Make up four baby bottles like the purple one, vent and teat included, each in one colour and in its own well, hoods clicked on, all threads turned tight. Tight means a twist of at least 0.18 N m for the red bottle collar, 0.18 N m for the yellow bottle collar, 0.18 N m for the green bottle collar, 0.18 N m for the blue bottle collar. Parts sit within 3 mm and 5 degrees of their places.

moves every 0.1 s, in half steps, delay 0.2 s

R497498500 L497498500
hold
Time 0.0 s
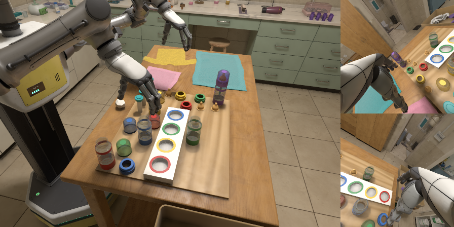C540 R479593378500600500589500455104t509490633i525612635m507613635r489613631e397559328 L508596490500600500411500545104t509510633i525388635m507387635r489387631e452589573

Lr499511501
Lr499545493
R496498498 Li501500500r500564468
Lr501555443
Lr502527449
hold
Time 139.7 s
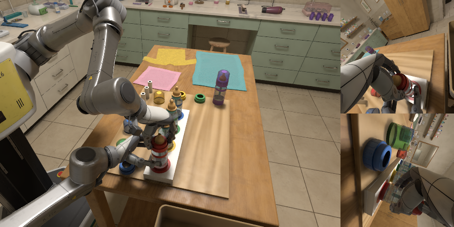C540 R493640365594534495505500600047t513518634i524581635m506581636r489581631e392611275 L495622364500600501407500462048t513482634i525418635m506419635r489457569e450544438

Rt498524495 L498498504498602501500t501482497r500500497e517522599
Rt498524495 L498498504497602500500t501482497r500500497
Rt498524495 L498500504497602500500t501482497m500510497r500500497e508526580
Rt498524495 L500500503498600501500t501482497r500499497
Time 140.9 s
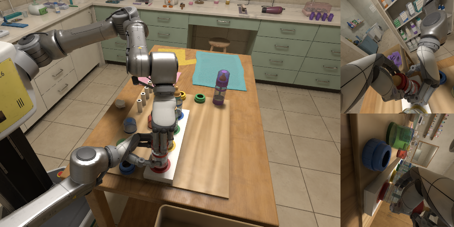C540 R494640365594534495505500600047t513518634i525581635m506582636r489582631e392611275 L495622364501600500512499599047t513482634i525419636m506419635r489454561e461570467

Rt497524495 L496500501501602502500t500482497
Rt497524495 L497500503501602502500t500482497e494514361
Rt497524495 L496500501501584502500t500482497
Rt497524495 L496498501501546502500t500482497
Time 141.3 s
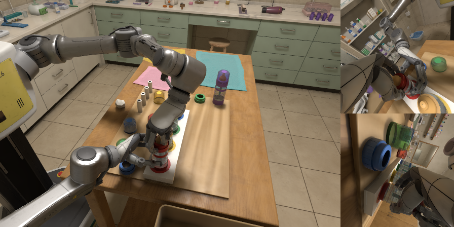C540 R494640365594534495505500600047t513518634i524581635m506582636r489582631e392611275 L495622364500600499577500564047t513482634i525419636m506419635r488453560e462578445

Rt497524495 Lt500482497
Rt497524495r501497500 Lt500482497
Rt497524495 Lt500482497
Rt497524495i500488498 Lt500490499i500505499m500506499
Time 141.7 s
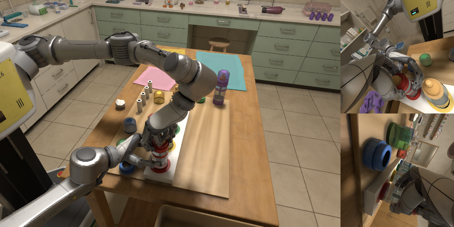C540 R494640365594534495505500600047t513518634i524581635m506582636r489582632e392611275 L495622364499600499588501548047t513482634i525419636m506419635r488453560e461578437

Rt497524495r500496499 L498498501502498499500t500499500i500501500m500501500
Rt497524495 Lt500501500i500499500m500499500
Rt497524495 L497498503500498500500
Rt497524495 Lt500501500i500499500m500499500
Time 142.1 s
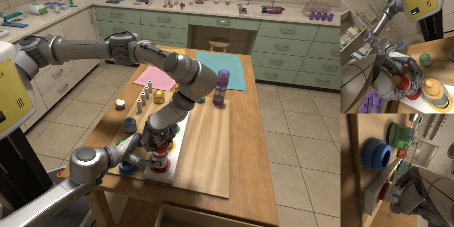C540 R494640365594534495505500600047t513518634i525581636m506582636r489581632e392611275 L495622364500600500588500548050t513483634i526417636m507418636r488453560e461578437

Rt497524495 Lt500501500
Rt497524495 Lt499504500i500496500m500496500
Rt497524495 Li499495500m500494500r500502505
Rt497524495 L497498503500480500500t500502500m500495500r501503507e501496520
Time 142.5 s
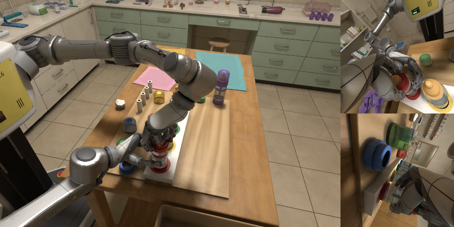C540 R493640365594534496505500600047t513518634i525581636m506582636r489581631e392611275 L495622364500600500587500549055t513485634i526414636m507415636r488453560e461578437

Rt497524495 L497498503502440499500i500499500m500499500r501502508
Rt497524495 L498498504499410498500t500499500r500501506e509486611
Rt497524495 L497498505497400500500r500501504
Rt497524495 L497498503497398500500e491462597
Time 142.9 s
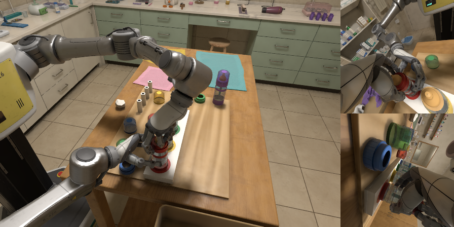C540 R493640365594534496505500600047t513518634i525581636m506582636r489581631e392611275 L495622364500600501563499577059t512487634i525412636m507412636r489456568e462575451

Rt497524495 L497498500497398500500
Rt497524495 L494498500497400500500r500500501
Rt497524495 L494498500497408500500e471416525
Rt497524495 L494498500499414498500
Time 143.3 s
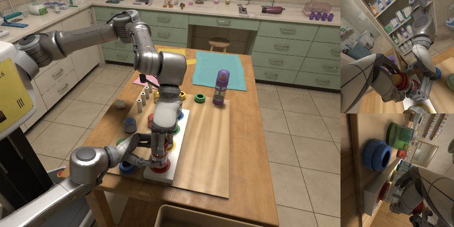C540 R494640365594534496505500600047t513518634i525581636m506582636r489581631e392611275 L495623365500600501494499600058t513486634i526412636m507412636r489457571e459564468

Rt497524495 L496496501499416498500e475434487
Rt497524495 L496498501499416498500
Rt497524495 L497500500499410498500
Rt497524495 L499500498499404498500e497480444
